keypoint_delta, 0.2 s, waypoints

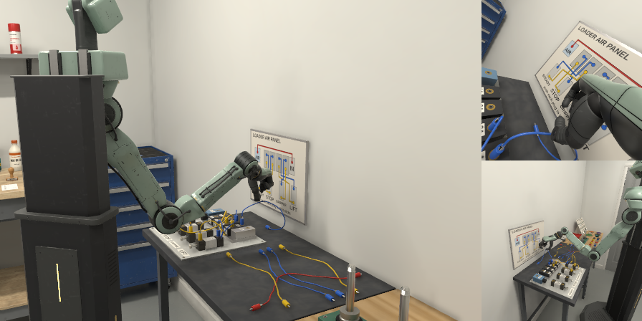R 82 499 1821, 20 93 31, 30 -36 89, 13, tips 23 34 129, 23 79 131, 7 52 89, -14 49 80. Base. Camera 651, 0 19 98, 100 0 0

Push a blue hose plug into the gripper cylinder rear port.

R524523506460502504478506497t500500500i500500500m500501501r500500500 B500500500
